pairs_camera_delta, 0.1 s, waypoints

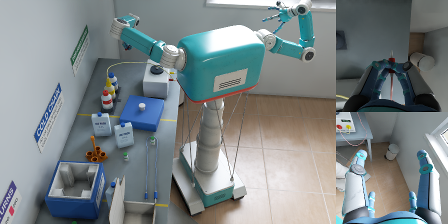R 617 -542 2078, -56 13 82, 80 -16 57, 126, tips 0 -73 123, 72 0 123, 0 72 123, -72 0 123. L -264 -423 2283, -23 61 76, -63 -69 36, 6, tips 0 3 120, 7 0 121, 0 -16 122, -15 0 122. Base. Camera 1485, 0 -71 -70

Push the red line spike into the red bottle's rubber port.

R: position x=+0 y=+0 z=+0 ring ring_x=+0 ring_y=+0 ring_z=+0 | L: position x=+17 y=-40 z=-74 rotation rx=+1.4 ry=+14.7 rz=-9.7 grip=-6 thumb thumb_x=+0 thumb_y=-10 thumb_z=-6 index index_x=-18 index_y=+0 index_z=-12 middle middle_x=+0 middle_y=+18 middle_z=-10 ring ring_x=+17 ring_y=+0 ring_z=-10
